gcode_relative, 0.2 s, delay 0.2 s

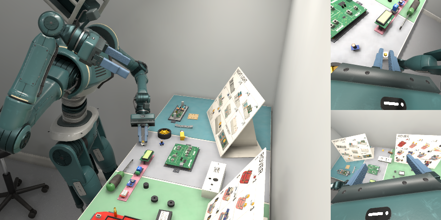R 307 -383 486, 83 13 -55, 17 -98 2, 110. L 283 -36 27, 10 -78 -62, -99 -13 0, 16. Base. Camera 487 -1135 732, -8 89 -45, 100 9 -1

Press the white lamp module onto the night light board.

T2 G91 G1 X0.0 Y0.0 Z5.9 A0.0 B0.0 C0.0 S0.4
